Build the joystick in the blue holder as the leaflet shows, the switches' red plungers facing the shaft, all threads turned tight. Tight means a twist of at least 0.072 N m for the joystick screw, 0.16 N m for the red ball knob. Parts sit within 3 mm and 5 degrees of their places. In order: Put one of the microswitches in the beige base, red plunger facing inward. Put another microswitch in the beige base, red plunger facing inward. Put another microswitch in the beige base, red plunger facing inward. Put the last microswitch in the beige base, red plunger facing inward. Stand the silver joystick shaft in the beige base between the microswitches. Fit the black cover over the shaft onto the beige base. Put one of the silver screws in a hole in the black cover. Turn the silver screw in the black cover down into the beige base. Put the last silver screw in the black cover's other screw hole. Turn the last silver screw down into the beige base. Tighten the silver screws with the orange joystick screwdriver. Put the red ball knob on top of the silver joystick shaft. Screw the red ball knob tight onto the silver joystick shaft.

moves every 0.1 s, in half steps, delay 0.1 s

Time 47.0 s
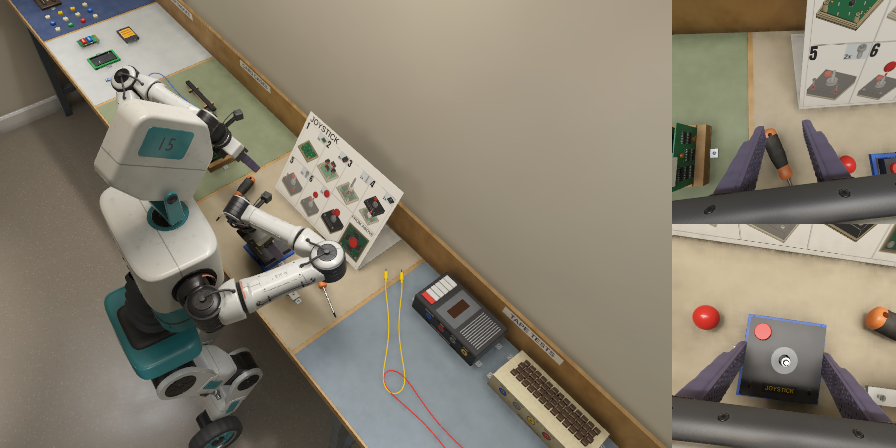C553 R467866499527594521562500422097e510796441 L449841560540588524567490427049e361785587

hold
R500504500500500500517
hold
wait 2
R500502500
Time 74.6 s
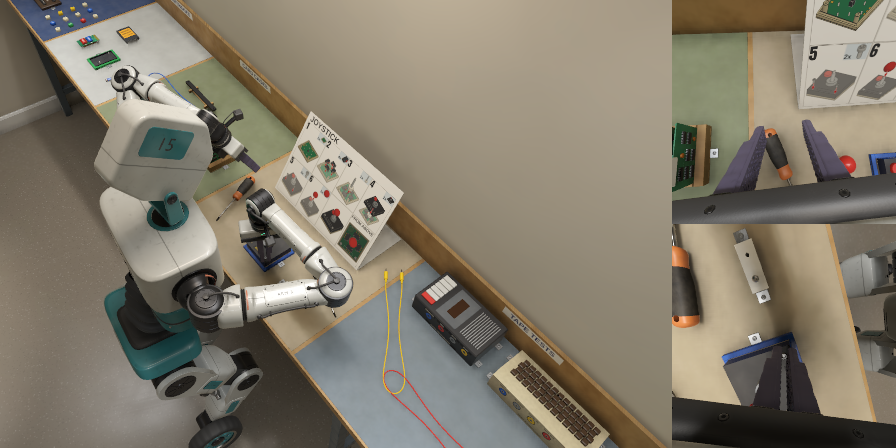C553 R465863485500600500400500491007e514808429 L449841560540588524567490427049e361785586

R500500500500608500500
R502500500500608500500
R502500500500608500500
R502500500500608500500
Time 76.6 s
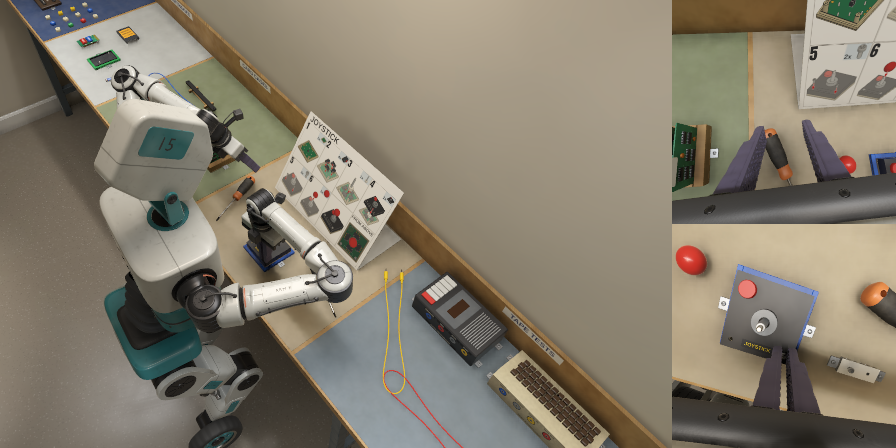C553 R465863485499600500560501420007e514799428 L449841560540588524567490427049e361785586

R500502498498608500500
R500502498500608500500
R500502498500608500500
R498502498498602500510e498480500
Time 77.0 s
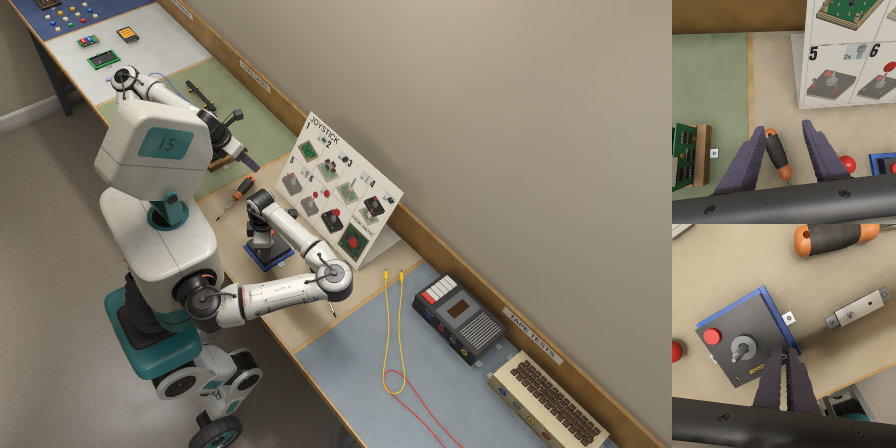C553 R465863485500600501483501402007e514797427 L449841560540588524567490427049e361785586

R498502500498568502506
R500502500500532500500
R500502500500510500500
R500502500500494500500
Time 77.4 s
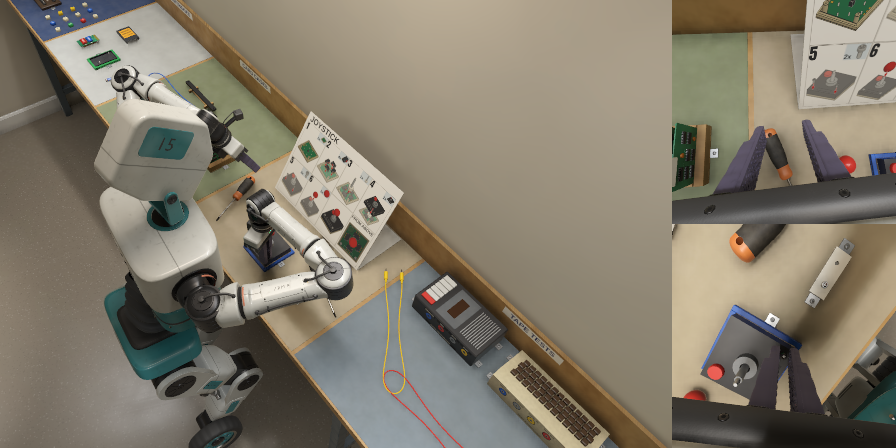C553 R465863485500600500451500413013e513794427 L449841560540588524567490427049e361785586

R498500500500454500500
R500498500500414500500
R500498500500396500500
R500500500500394500500
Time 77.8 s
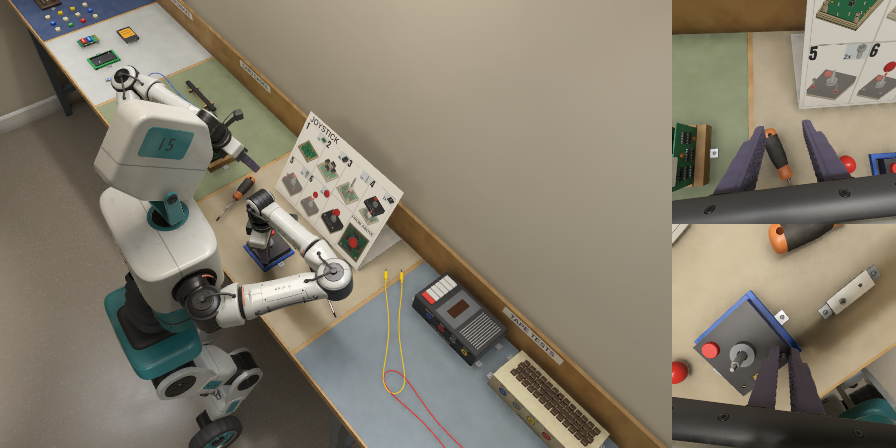C553 R465863485500600500502500400013e514797428 L449841560540588524567490427049e361785587

R500500500500394500500
R500500500500394500500
R500500500502392500500
R500500502502392500500
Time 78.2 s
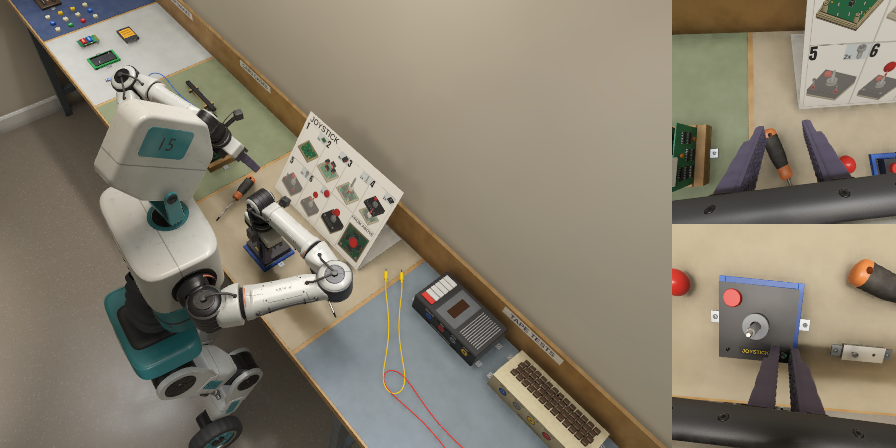C553 R464863485500600500574500432013e514800428 L449841560540588524567490427049e361785587

R502500500500394500500
R500500500500394500500
R500500500500394500500
R500500500500392500500e498502504
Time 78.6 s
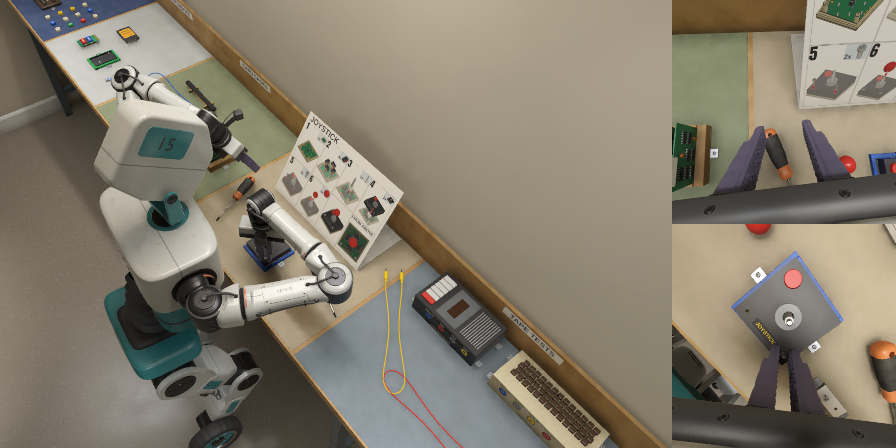C553 R465863485500600500600500506013e514802429 L449841560540588524567490427049e361785587

R500500500500392500500
R500500500502394500500
R500500500502394500500
R500500500500392500500
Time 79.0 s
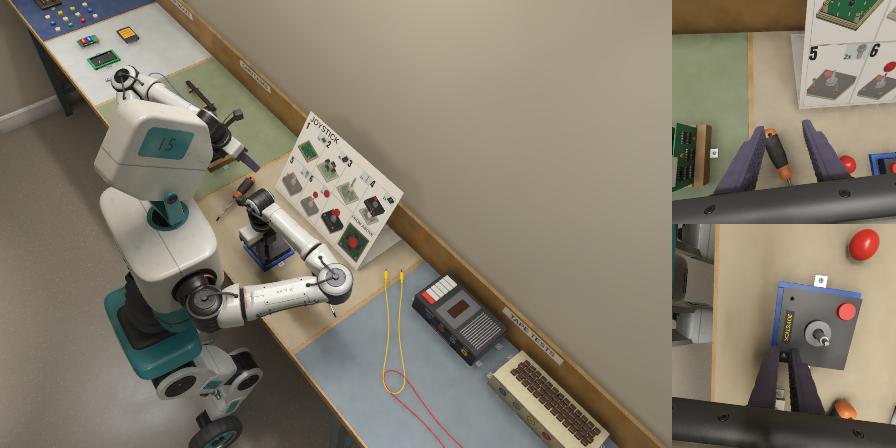C553 R465863485500600500565500576013e514804429 L449841560540588524567490427049e361785586

R500500500500392498500
R500500500500394498500
R500500500500394500500
R500500500500392500500
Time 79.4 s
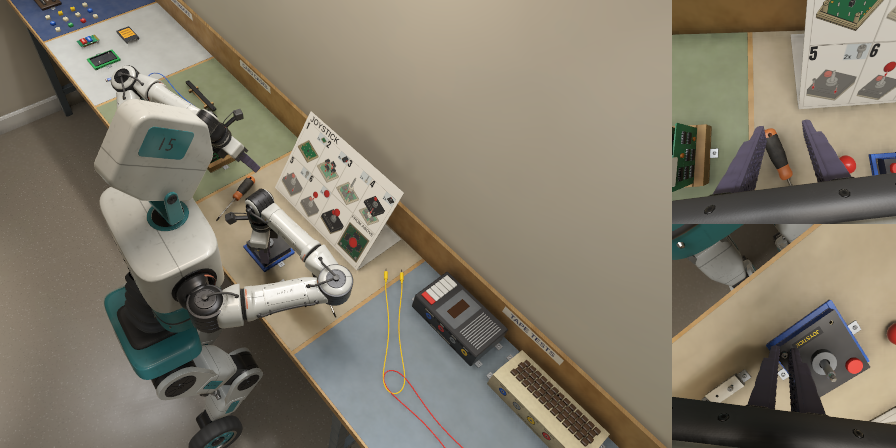C553 R465863485501600500500500600013e514805429 L449841560540588524567490427049e361785586

R500500500500392500500
R500500500500394500500
R500500500500394500500e500500500
R500500500500394500500
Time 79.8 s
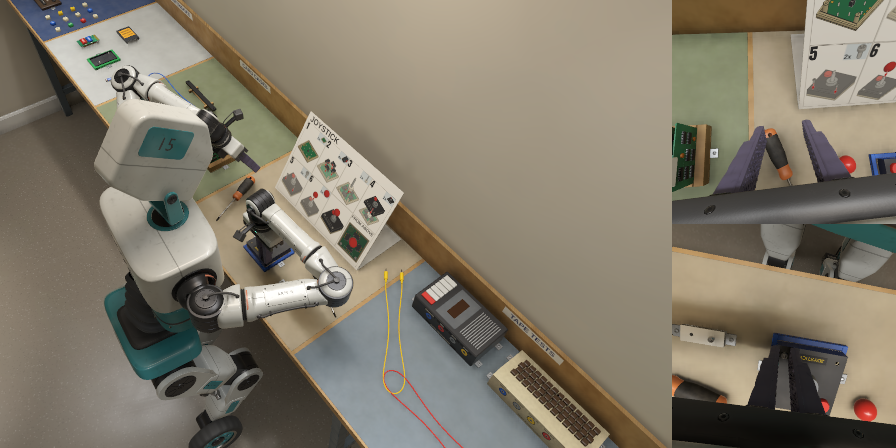C553 R465863485500600500421500562013e514807429 L449841560540588524567490427049e361785586

R500500500500394498500
R500500500500398498486
R500500500500432500500
R500500500500468500500
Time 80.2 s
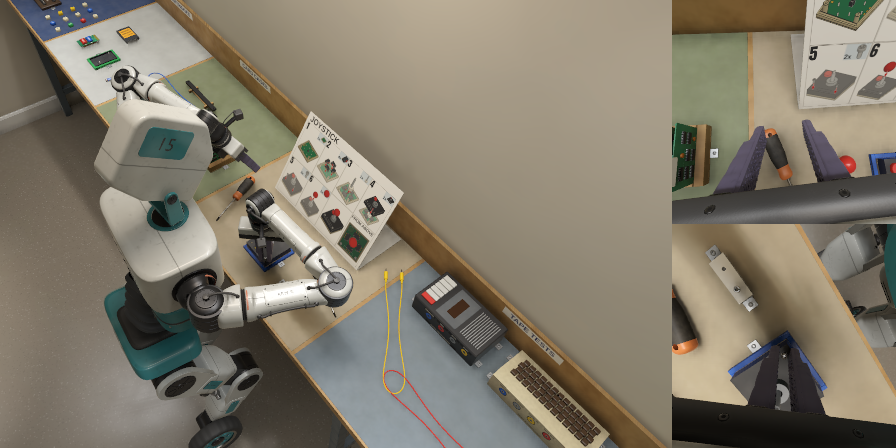C553 R465863485500600500400500501013e514808429 L449841560540588524567490427049e361785586

hold
R500498500500498500500
hold
hold
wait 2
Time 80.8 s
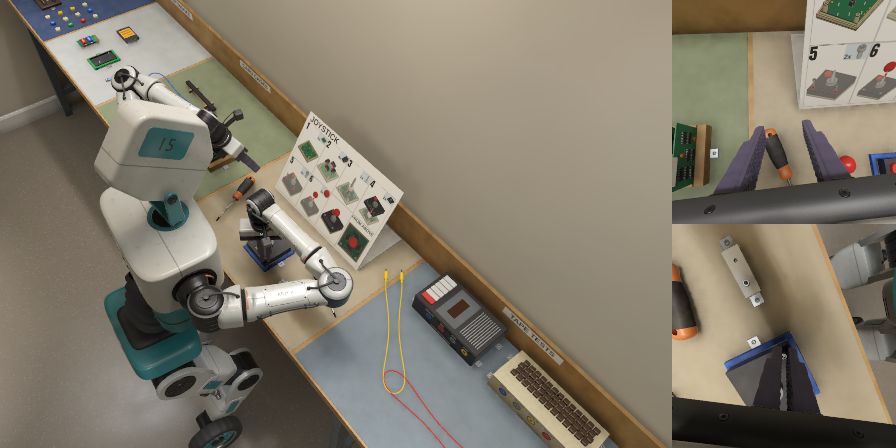C553 R465863485500600500400500493007e514808429 L449841560540588524567490427049e361785586

R500500500500544500500
R500500500500590500500
R500500500500608500500
R500500500500608500500
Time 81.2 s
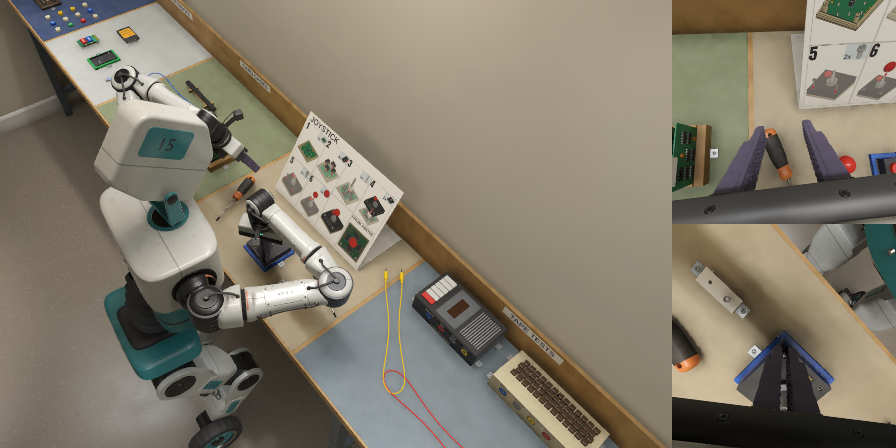C553 R465863485500600500407500536007e514808429 L449841560540588524567490427049e361785586

R502500500500608500500
R502500500500608500500e500486498
R502500500500608500500
R502500500500608500500
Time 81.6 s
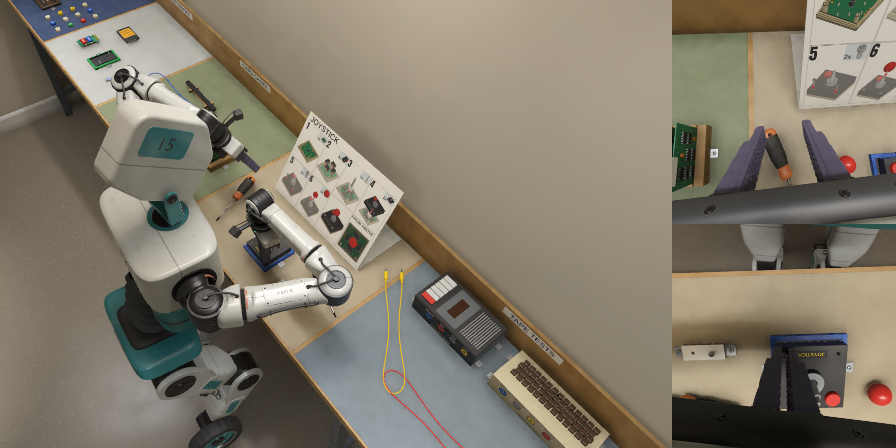C553 R464863485500600500471500596007e514806429 L449841560540588524567490427049e361785587

R502500498500608500500
R502500498500608500500
R502500498500608500500
R502500498498608500500
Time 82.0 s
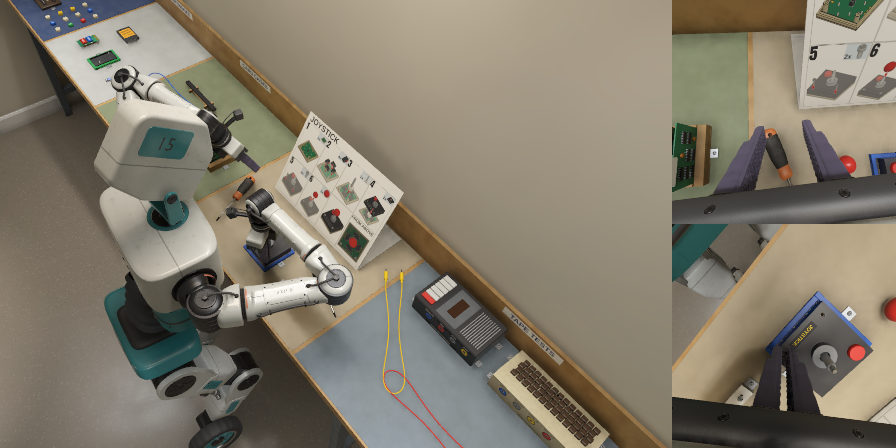C553 R464863485500600500540500591007e514805429 L449841560540588524567490427049e361785587

R502500498498608500500e502486496
R502500498500608500500
R500500496500608500500
R500500496498608500500
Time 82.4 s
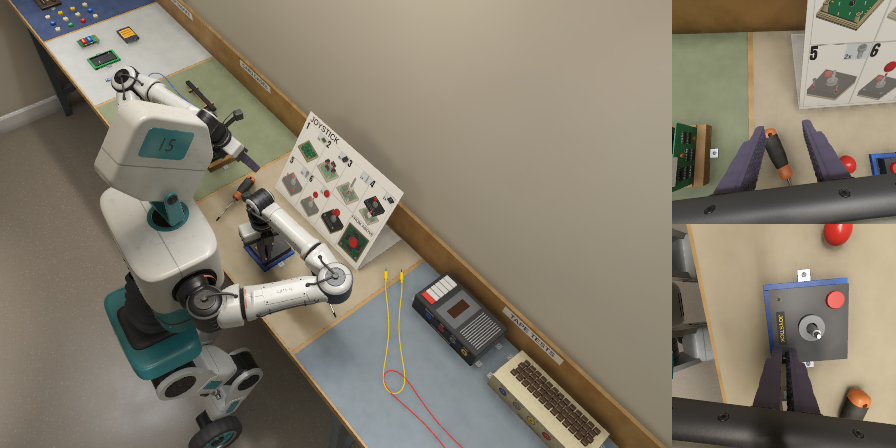C553 R465863485500600501597500524007e514802429 L449841560540588524567490427049e361785586

R500500496498608500500
R500500496498608500500
R500500496500608502500
R500500498500608502500
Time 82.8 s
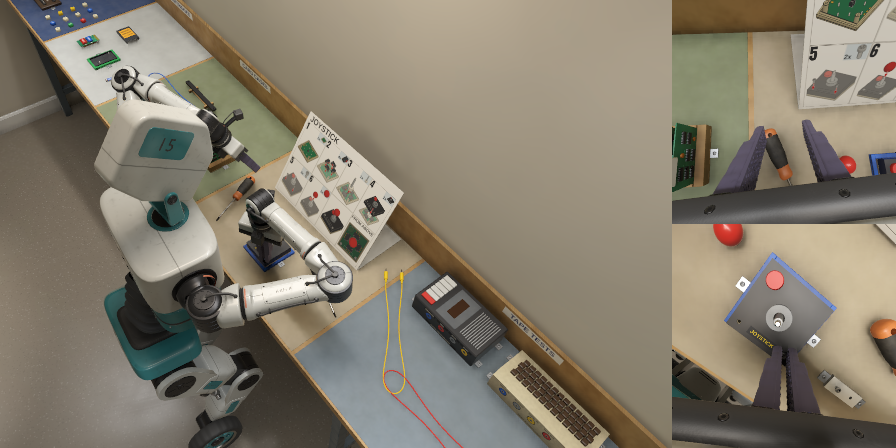C553 R465863485500600501584501446007e514800428 L449841560540588524567490427049e361785586

R500500498498608500500
R500500498498608500500e500482498
R500500498498610500500
R502500500500610500500
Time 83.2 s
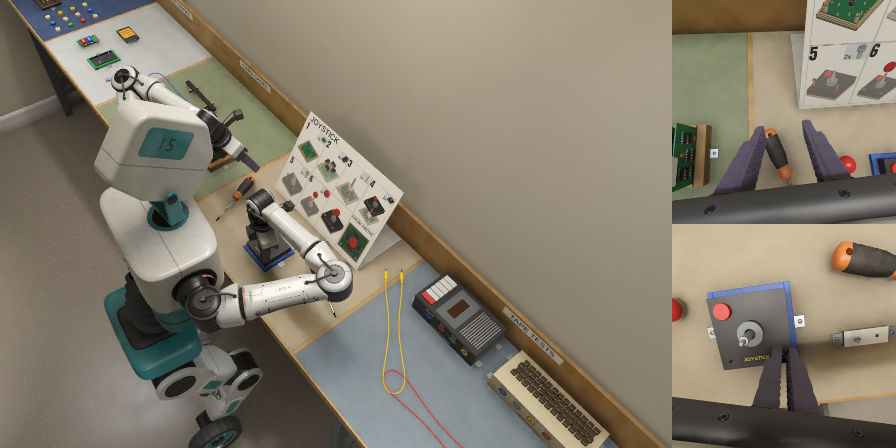C553 R465863485500600500518500402008e514797428 L449841560540588524567490427049e361785586

R500500500500608500500
R500500500500600500500
R500500500500562500500
R500500500500524502500
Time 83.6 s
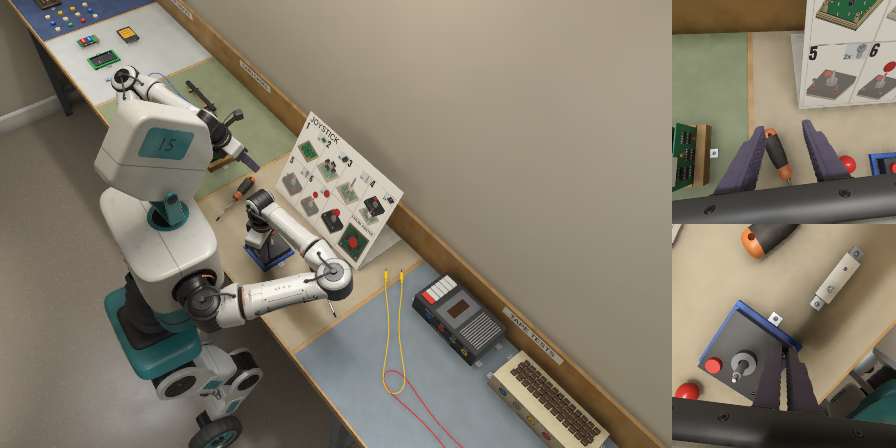C553 R465863485500600500456500410007e514796427 L449841560540588524567490427049e361785586

hold
R500500500500500500500
R500500500500500500510
R500500500500500500507
hold
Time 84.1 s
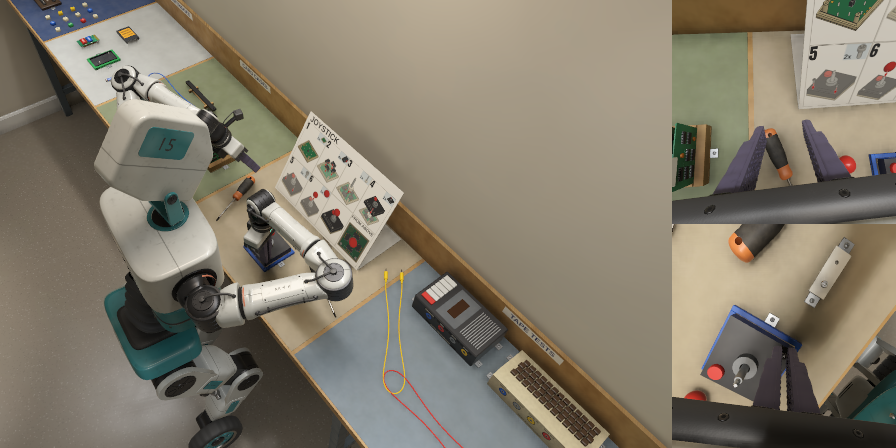C553 R465863485499600500451500413007e514796427 L449841560540588524567490427049e361785586

hold
hold
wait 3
R500498500500498500500
R502486498500492500500
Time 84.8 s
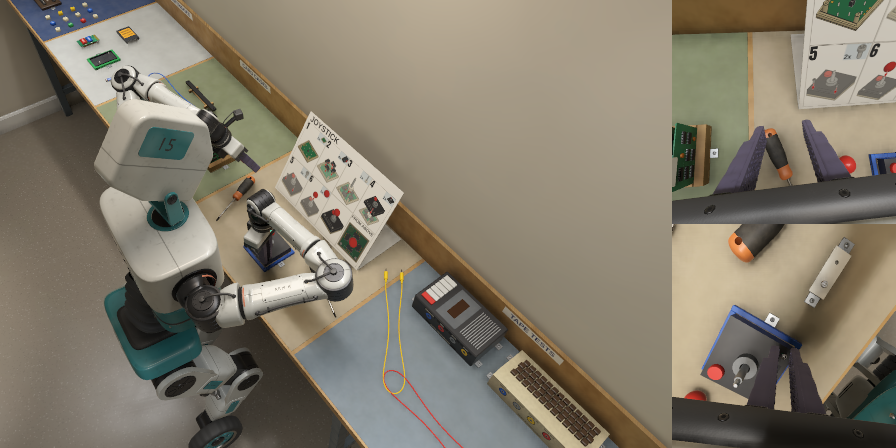C553 R465863485499600500451500413014e514796427 L449841560540588524567490427049e361785586

R505476492500480500505
R518478478500458498500
R531484463500440498509
R538492453500430500500
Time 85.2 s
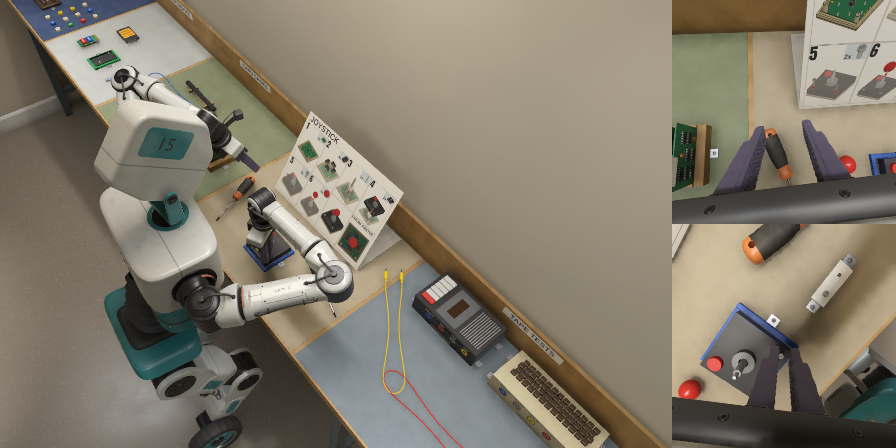C553 R466859482500600500467500406015e514795424 L449841560540588524567490427049e361785586

R544498448500426500505
R544502448500424500500
R542506450500424498504e496514430
R535516457498426498500e497516438
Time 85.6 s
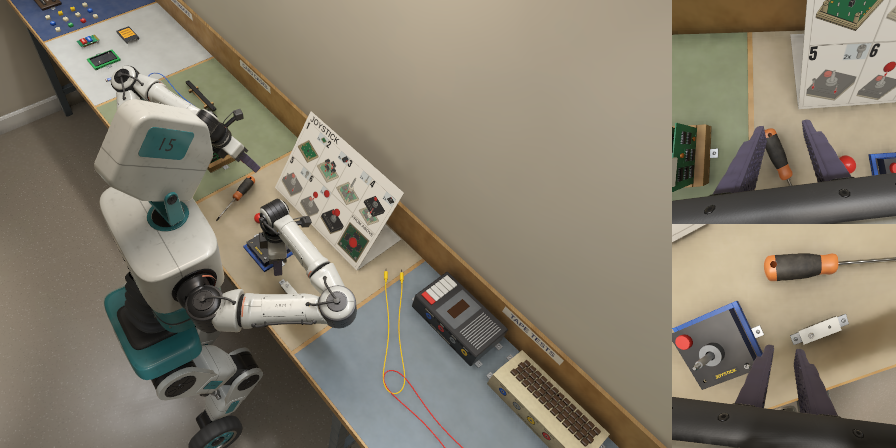C553 R476858472499600501521501402028e515798408 L449841560540588524567490427049e361785586

R527522466498432498500e496518450
R518524478500448500500
R509520491500464500500
R502512498500482500500
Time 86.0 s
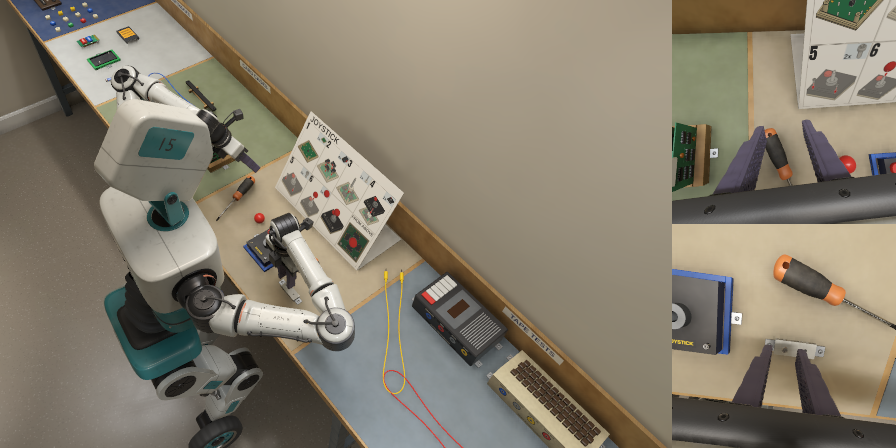C553 R482862464500600500564501423032e514802397 L449841560540588524567490427049e361785586

R500504500500494498500
hold
R500500500500500500500
hold
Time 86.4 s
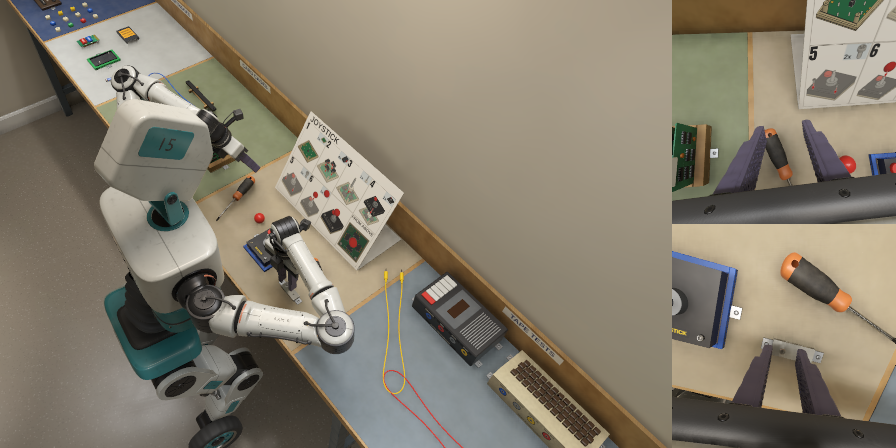C553 R482864464500600500571500429032e514803396 L449841560540588524567490427049e361785586

hold
R498506502500500500494
R498514504498500500486
R498518502
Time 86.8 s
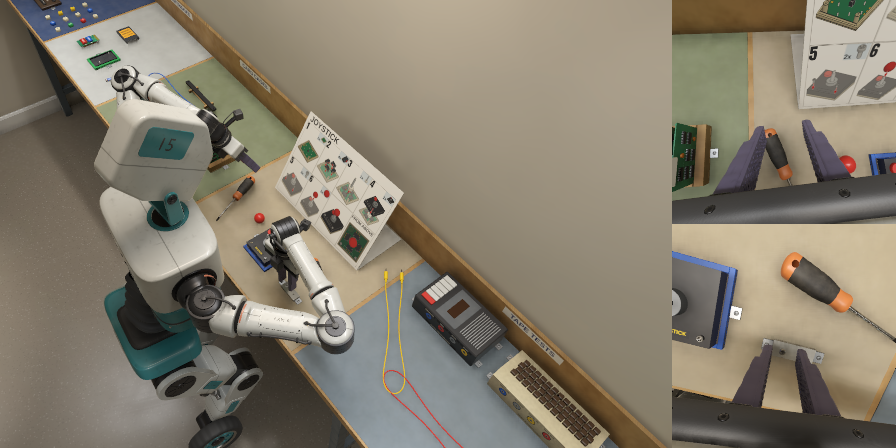C553 R482865464500600500571500429032e515804397 L449841560540588524567490427049e361785586

R498516502
hold
R500502500
hold
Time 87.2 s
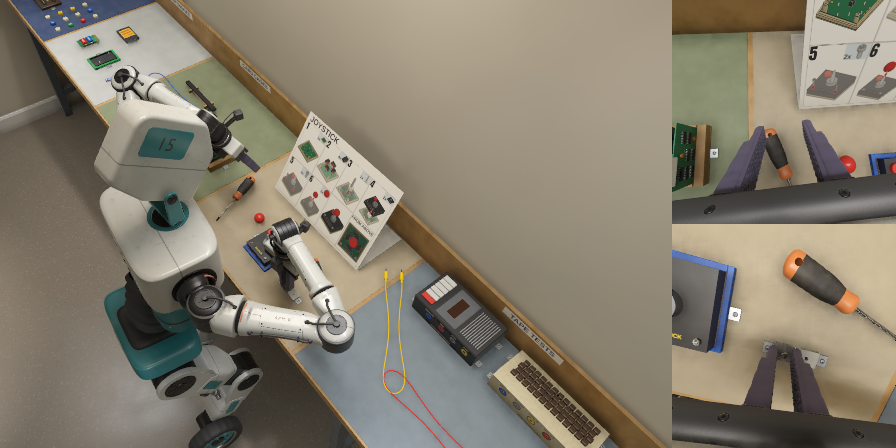C553 R482867465500600499571500429018e515805398 L449841560540588524567490427049e361785586

R500500500500500500482
hold
hold
hold
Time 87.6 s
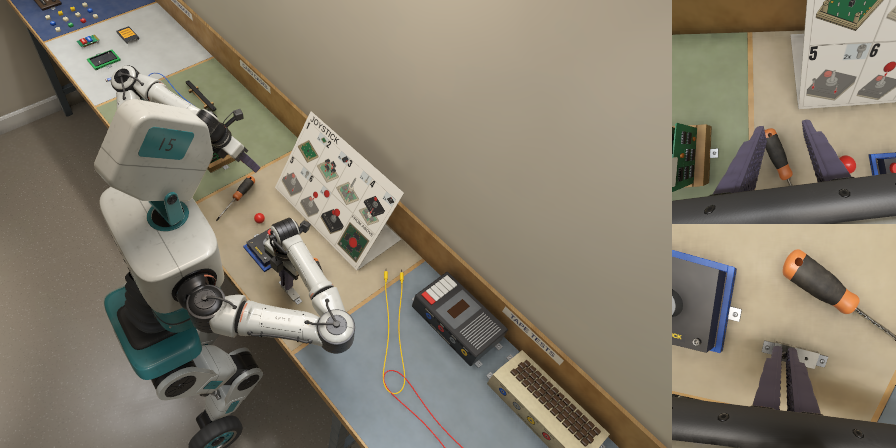C553 R482867465500600499571500429007e515805398 L449841560540588524567490427049e361785586

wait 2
R500488500
R500476500
R498460502500488500500
R497448506500472500500
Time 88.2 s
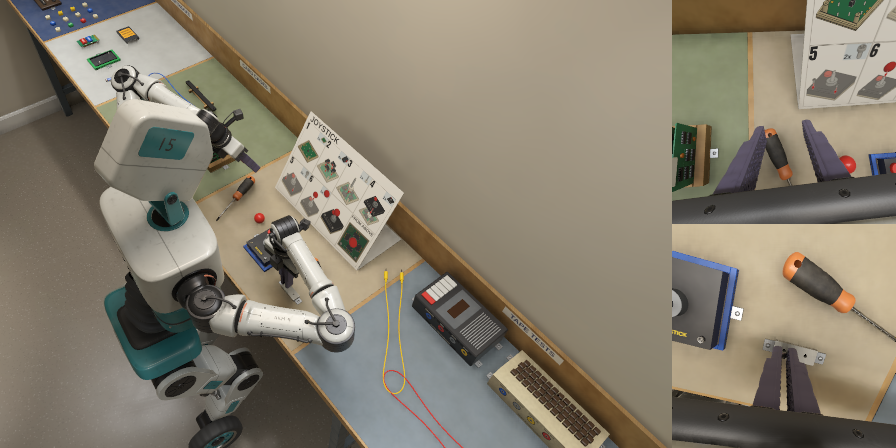C553 R481864465500600499571500430007e515804398 L449841560540588524567490427049e361785586

R485432517500454500500
R473426534500442500500
R458436552500438500500
R447456565500438502500e496468599
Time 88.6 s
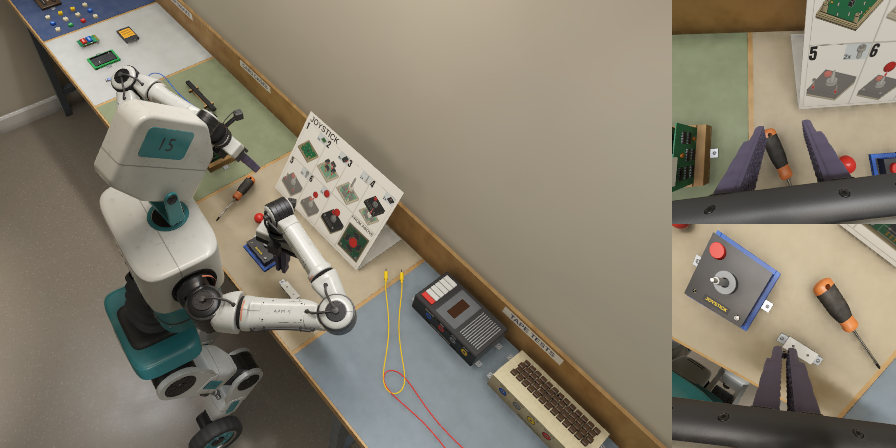C553 R477849470500600500592500460007e515797405 L449841560540588525567490427049e361785586

R440476573500440502500e491476605
R438492577500444500500
R438506577502446500500
R440518575502446500500
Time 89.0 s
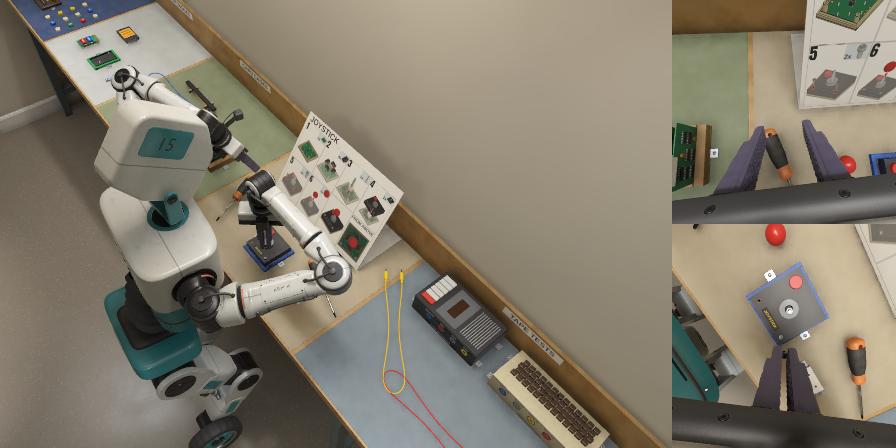C553 R464845486500600499600500504007e513792428 L449841560540588525567490427049e361785586

R447536565502442502500
R456550554502442502500
R475552532502458502500
R491540513502476500500
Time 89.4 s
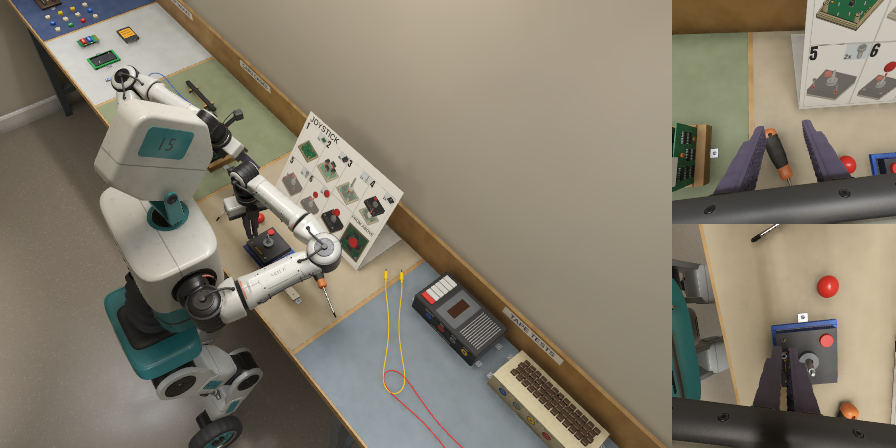C553 R453853499500600499590501545007e507796447 L449841560540588525567490427049e361785586

R498522502502488500500
hold
hold
hold
hold
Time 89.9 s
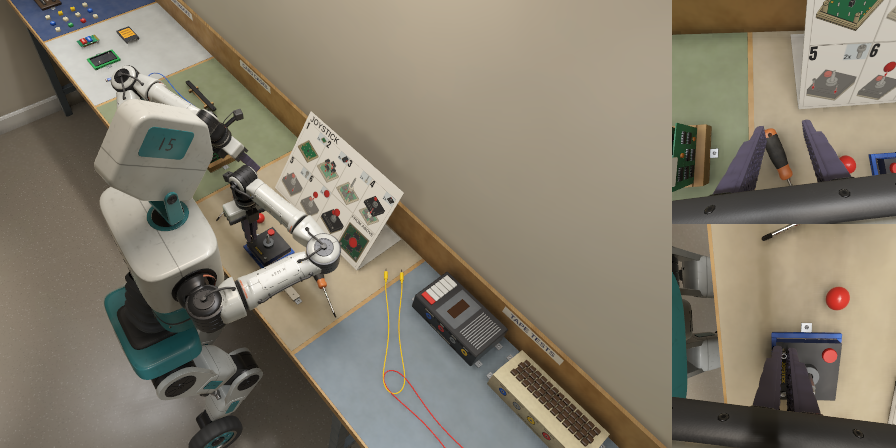C553 R453857500500600500586500551007e506799448 L449841560540588524567490427049e361785586

R502510498
R502520498
R500520498
R498512500
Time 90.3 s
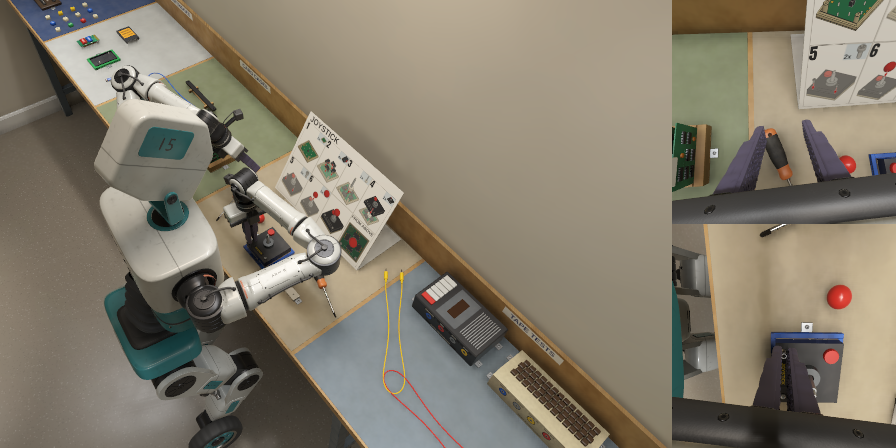C553 R453860499500600500586500551007e507801448 L449841560540588524567490427049e361785586

R500506500
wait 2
R500502500
R498498500
hold
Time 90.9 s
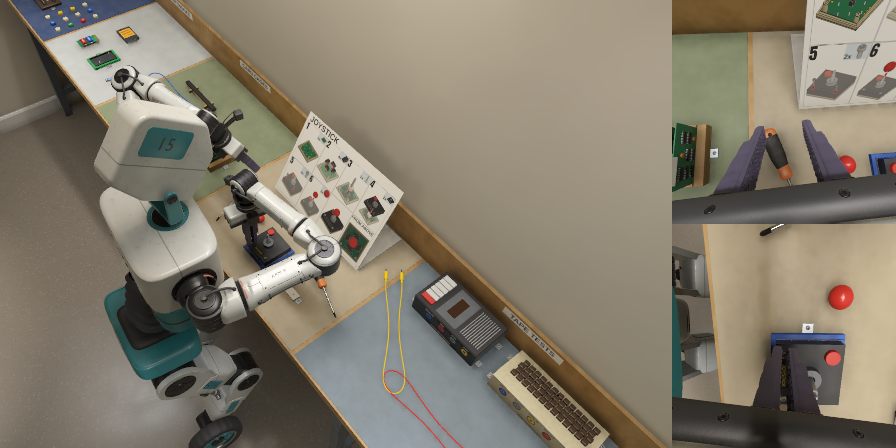C553 R453860499500600500586500551007e507801448 L449841560540588524567490427049e361785587

R500500500
R500504500
R500506500
hold
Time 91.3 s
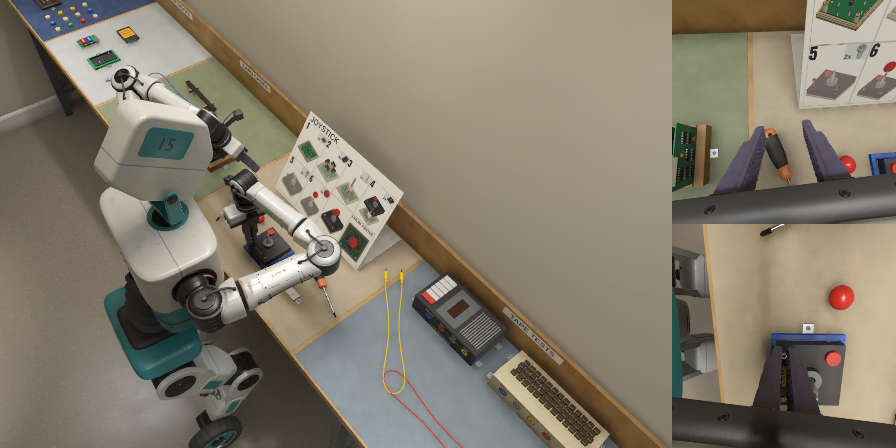C553 R453861499500600500586500551007e507801448 L449841560540588524567490427049e361785586

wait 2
R500502500
R500506500500494500500
R500506500500456500500
R500502500500418500500
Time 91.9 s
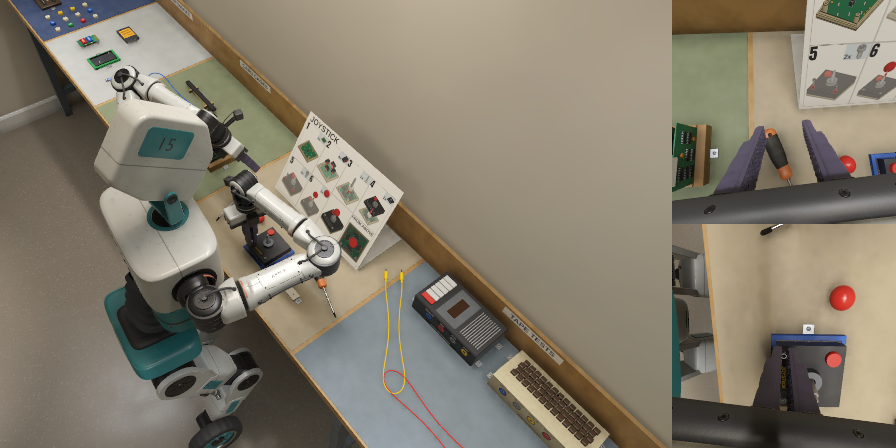C553 R453862499500600500583500556007e507802448 L449841560540588524567490427049e361785587

R500500498500400500500
R500500500500396500500
R500500500500394500500
R500500500500394500500
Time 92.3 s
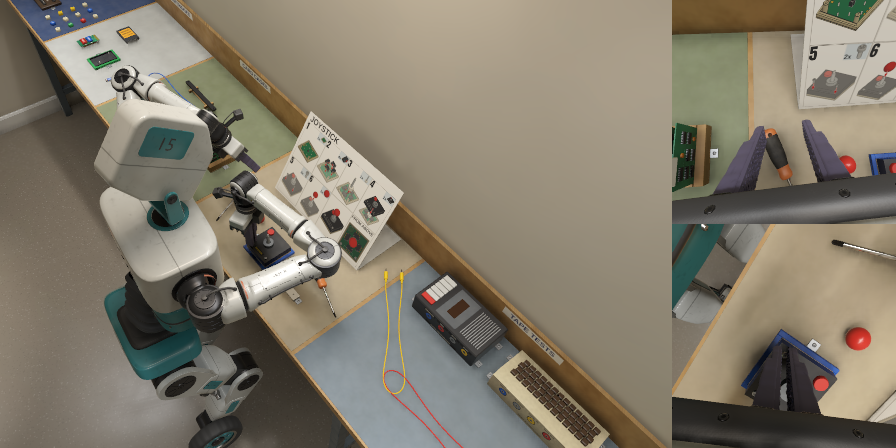C553 R453862499500600500532500595007e507804448 L449841560540588524567490427049e361785587

R500500500500396500500
R500500500500410500500
R500500500500484500500
R500500500500564500500
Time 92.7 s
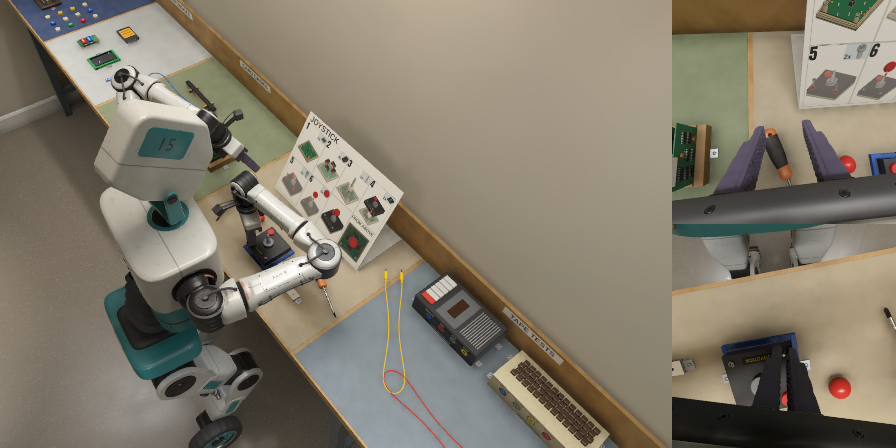C553 R453862499500600500459500591007e507805448 L449841560540588524567490427049e361785586

R500500500500600500500
R500500500500606500500
R500500500500608500500
R500500500500608500500
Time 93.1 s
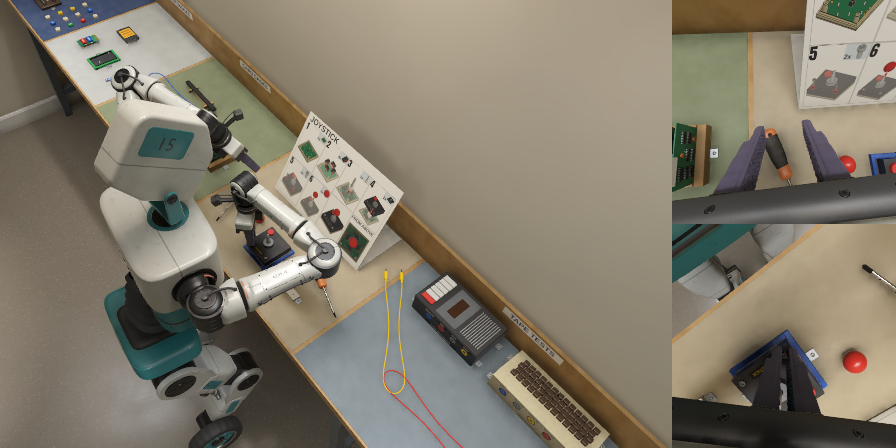C553 R453862499500600500529500596007e507804448 L449841560540588524567490427049e361785587

R500500500500608500500
R500500500498608500500
R500500500498608500500
R500500500500608500500
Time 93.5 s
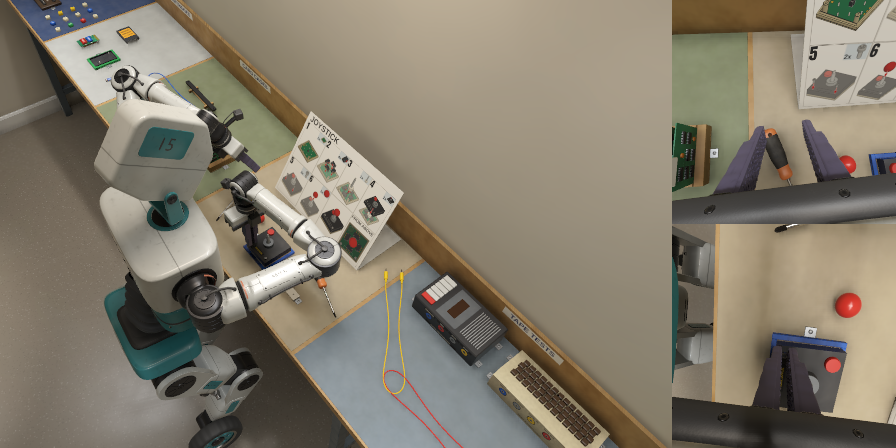C553 R453862499500600500585500553007e507802448 L449841560540588524567490427049e361785586

R500500500500606500500
R500500500500606500500
R500502500500608500500
R500502500500608500500
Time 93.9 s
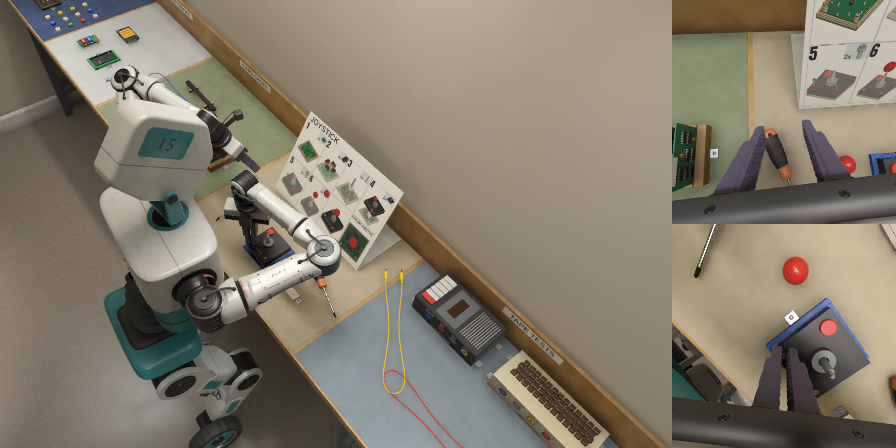C553 R453862499500600499594500466007e507800448 L449841560540588524567490427049e361785586

R500502500500608500500
R500502500500608500500
R500502500500608500500
R500502500500608500500e500482496
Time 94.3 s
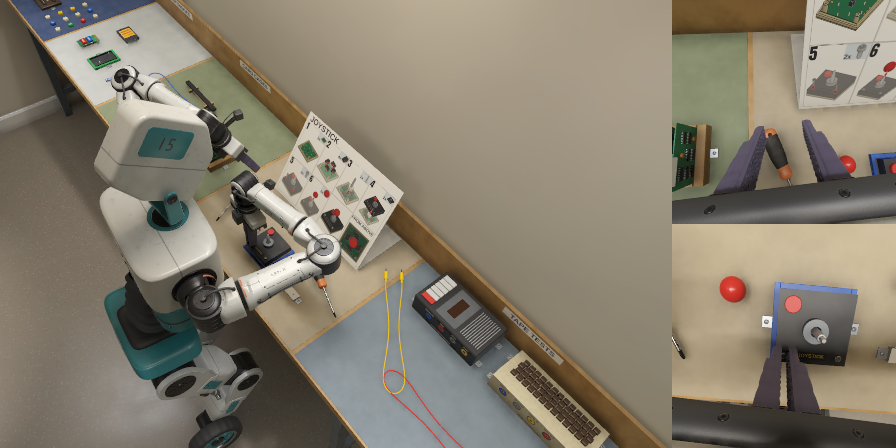C553 R453862499500600500540500408007e507798447 L449841560540588524567490427049e361785587

R500502500500608500500
R500502500500600500510
R500502500500568500506
R500502500500532500500
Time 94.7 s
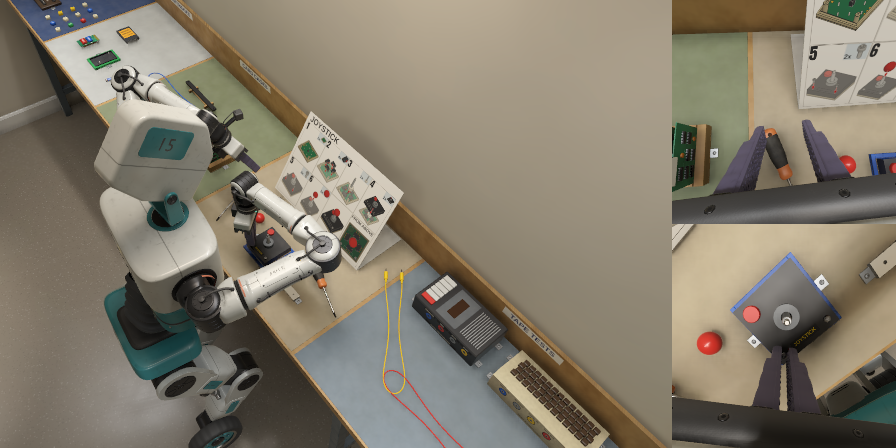C553 R453862499500600500473500404007e507795447 L449841560540588524567490427049e361785586

R500502500500510500500
R500500500500494500500
R500500500500454500500
R500500500500414500500
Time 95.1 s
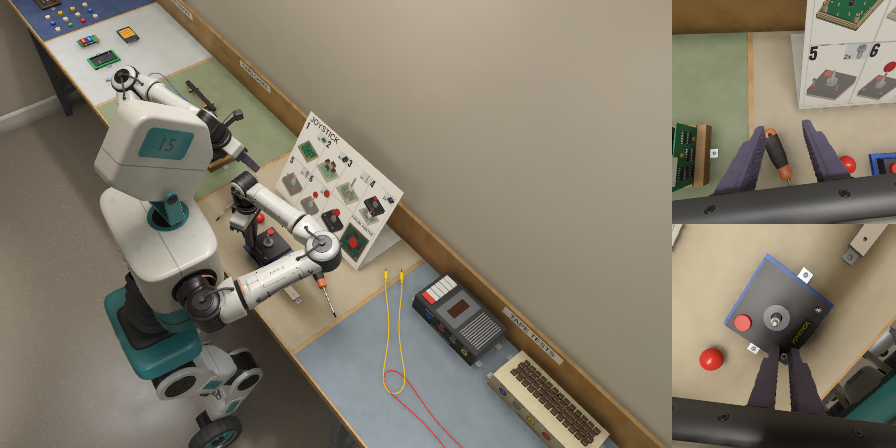C553 R453862499500600500465500406013e507795447 L449841560540588524567490427049e361785586

R500500500500396500500
R500498500500392500500
R500500500500392500500
R500500500500392500500
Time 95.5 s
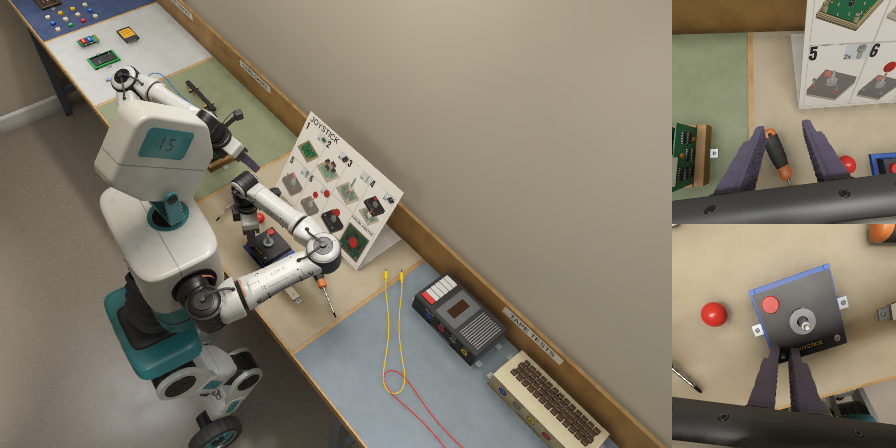C553 R453862499499600500540500409013e507798447 L449841560540588524567490427049e361785586

R500500500500392500500
R500500500502392500500
R500500500502392500500
R500500500500392500500
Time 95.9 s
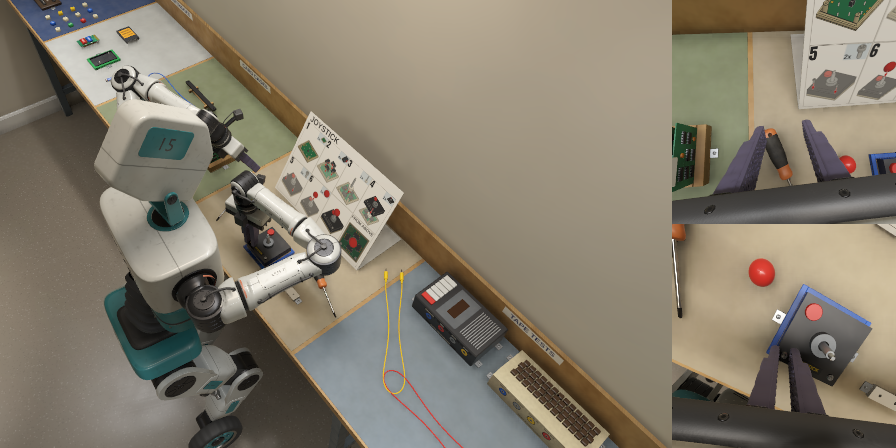C553 R453862499500600500594500466013e507800447 L449841560540588524567490427049e361785586

R500500500500392500500
R500500500500392500500
R500500500500392500500
R500500500500392500500
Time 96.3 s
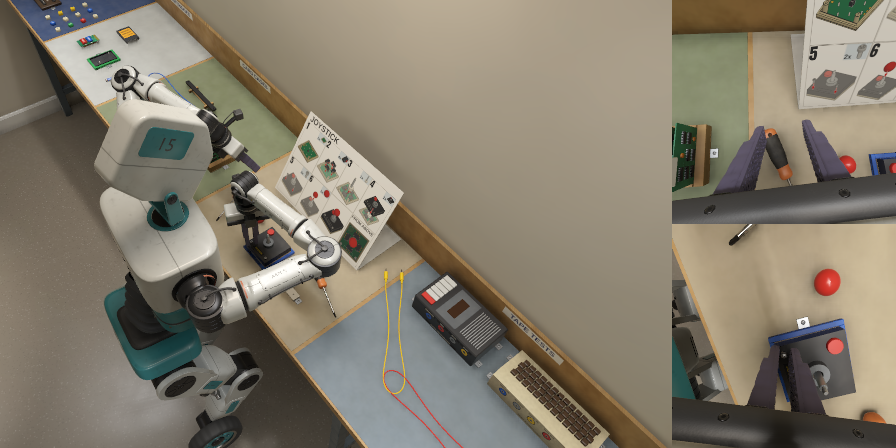C553 R453862499500600500593500536013e507802448 L449841560540588524567490427049e361785586

R500500500500392500500
R500500500502392500500
R500500500502392500500
R500500500500392500500
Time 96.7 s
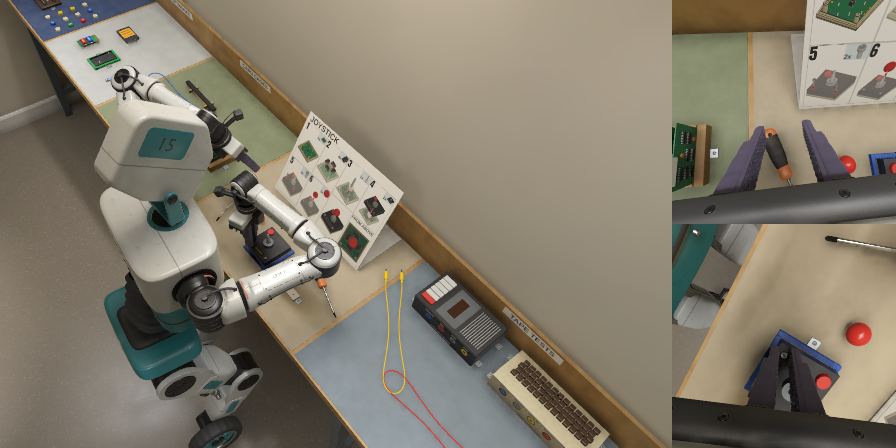C553 R453862499500600500528500596013e507804448 L449841560540588524567490427049e361785586

R500500502500392498500
R500500502500392498500
R500500500500392500500
R500500500500392500500
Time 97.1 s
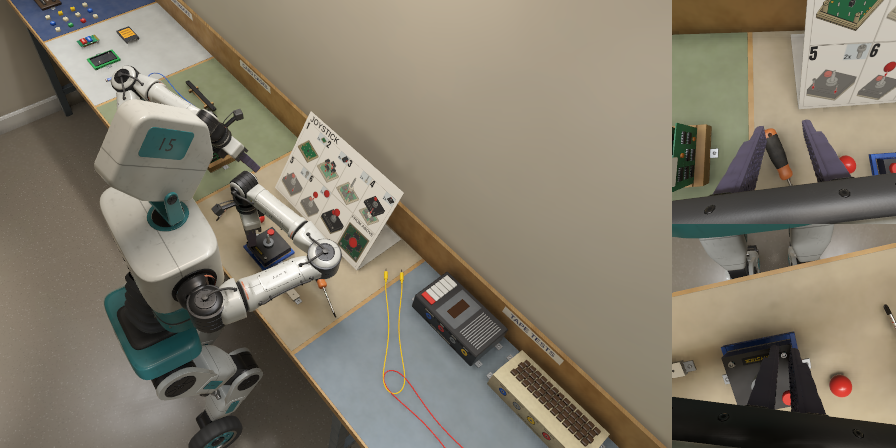C553 R453862499500600500450500586013e507806448 L449841560540588524567490427049e361785586

R500502500500392500500
R498500500500392500500
R500500500500392500500
R500500500500392498500
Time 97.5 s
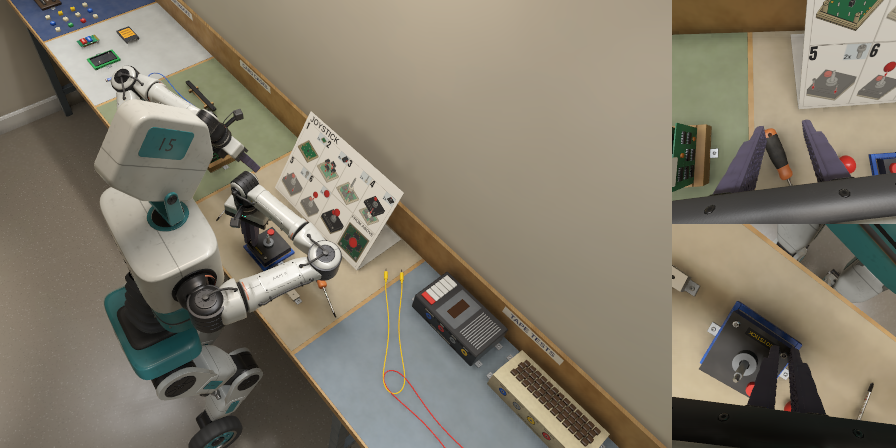C553 R453862499500600500405500533013e507807448 L449841560540588524567490427049e361785586

R500500500500394498500
R500500500500400500486
R500500500500432500500
R500500500500468500500
